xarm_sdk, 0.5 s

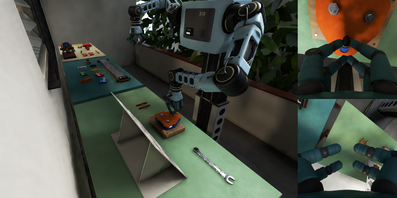R 262 -429 383, 0 0 -100, -56 83 0, 19, tips 19 -17 109, 19 18 109, -19 17 109, -19 -17 109. L 258 41 95, 0 0 -100, 17 -99 0, 10, tips 19 11 130, 19 -15 131, -19 -6 130, -19 5 130. Base. Camera 746 645 620, -41 -76 -50, -88 48 -2
right.set_servo_cartesian([262.4, -428.7, 383.2, 179.9, 0.2, -146.0])
right.set_gripper_position(143)
right.move_thumb(18.6, -17.3, 108.8)
right.move_index(18.6, 17.7, 109.0)
right.move_middle(-18.6, 17.3, 109.1)
right.move_ring(-18.6, -17.0, 108.8)
left.set_servo_cartesian([258.3, 40.5, 94.9, -180.0, 0.0, 9.8])
left.set_gripper_position(79)
left.move_thumb(18.5, 11.3, 130.5)
left.move_index(18.6, -15.2, 130.9)
left.move_middle(-18.6, -6.0, 130.1)
left.move_ring(-18.6, 5.4, 130.1)
base.move(0.0, 0.0, 0.0)

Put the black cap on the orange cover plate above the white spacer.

right.set_servo_cartesian([262.4, -428.5, 383.3, 180.0, 0.2, -146.0])
right.set_gripper_position(144)
right.move_thumb(18.6, -17.2, 108.8)
right.move_index(18.6, 18.2, 108.9)
right.move_middle(-18.6, 17.2, 109.2)
right.move_ring(-18.6, -17.1, 108.2)
left.set_servo_cartesian([258.3, 39.9, 83.3, -180.0, 0.0, 9.7])
left.set_gripper_position(0)
left.move_thumb(18.5, 3.4, 127.2)
left.move_index(18.6, -1.4, 125.8)
left.move_middle(-18.6, 4.1, 124.5)
left.move_ring(-18.6, -5.2, 124.6)
base.move(0.1, 0.0, 0.0)
